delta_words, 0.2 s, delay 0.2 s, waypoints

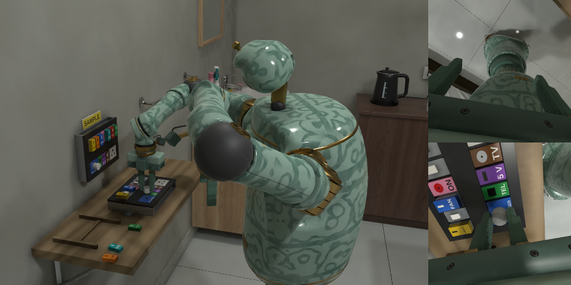R -207 641 1311, 1 100 1, 96 0 -26, 23. L -7 455 928, 0 100 0, -15 0 99, 110. Base. Camera 1567, 1 35 94, 100 -2 0

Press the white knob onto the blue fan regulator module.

R left 2 down 3 near 9 tipaway 0 close 10 L away 1 tipaway 0 B500500500
